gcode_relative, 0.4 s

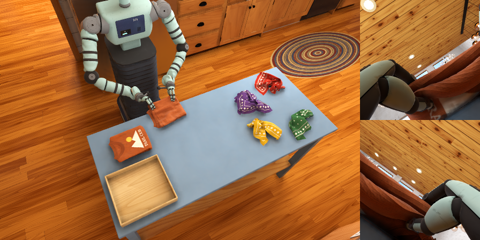R 554 -55 882, 89 27 -37, 38 2 93, 6, tips 13 26 106, 19 45 106, 3 44 106. L 543 83 881, 89 -27 -36, -38 -2 -92, 3, tips 12 -28 106, 16 -45 106, 3 -43 107. Base. Camera 1446 -336 2098, -50 27 -82, 44 90 3

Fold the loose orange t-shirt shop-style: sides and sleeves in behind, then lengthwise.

T1 G91 G1 X6.5 Y0.6 Z18.0 A-0.9 B9.6 C-0.2 S0.0
T2 G91 G1 X6.7 Y0.4 Z17.3 A-1.3 B9.6 C-0.1 S0.0
